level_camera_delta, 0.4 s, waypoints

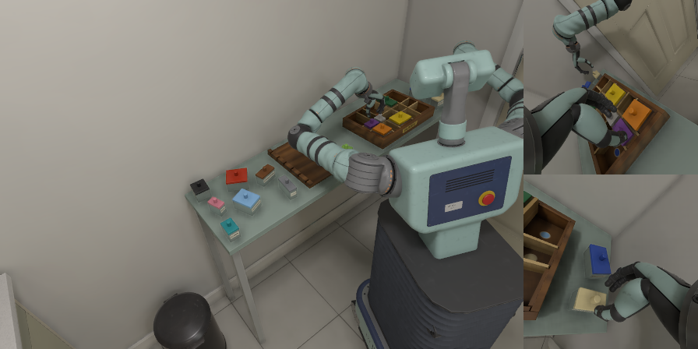R 681 881 1400, 1 99 -12, -9 12 99, 35, tips 12 16 104, 20 64 105, 6 63 105. L 340 838 1195, -1 100 1, -89 0 -46, 35, tips 13 -15 104, 20 -63 105, 6 -63 105. Base. Camera 978, -9 68 73, 99 13 0

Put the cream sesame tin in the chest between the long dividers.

R499503500500501500501t500500500i500501500m500500500 L458496480500491500501t500500500i500500500m500500500 B500500500
